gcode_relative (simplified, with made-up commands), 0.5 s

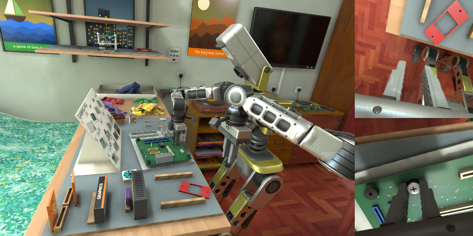R 365 -97 50, 0 0 -100, -11 99 0, 18. L 288 299 207, 0 0 -100, 6 -100 0, 26. Base. Camera 614 821 558, -24 -90 -36, -97 23 8

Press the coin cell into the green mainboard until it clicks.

T1 G91 G1 X-0.6 Y0.5 Z4.5 A0.2 B0.0 C0.0 S32.8
T2 G91 G1 X0.0 Y0.0 Z0.0 A0.0 B0.0 C0.0 S25.4
